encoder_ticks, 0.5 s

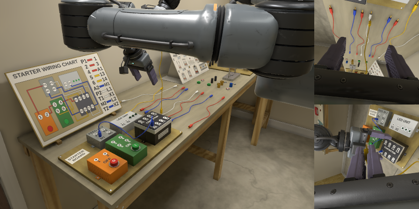R joints 109 42 -101 87 -46 44 -48, 575 -93 1208, 0 76 -65, 42 -59 -69, 10. L joints 92 23 -91 88 -62 14 68, 531 -24 1055, 0 -50 -87, 100 0 0, 75. Torso joints 614. Base. Camera -19 642 1353, 54 -72 -43, -80 -60 0
3285,2530,895,3036,1523,2551,1502,10,3094,2315,1012,3048,1339,2208,2826,75,614,0,0,2048

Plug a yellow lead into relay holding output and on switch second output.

3396,2488,907,2963,1448,2642,1525,0,3042,2279,984,2989,1383,2179,2787,75,615,0,0,2048
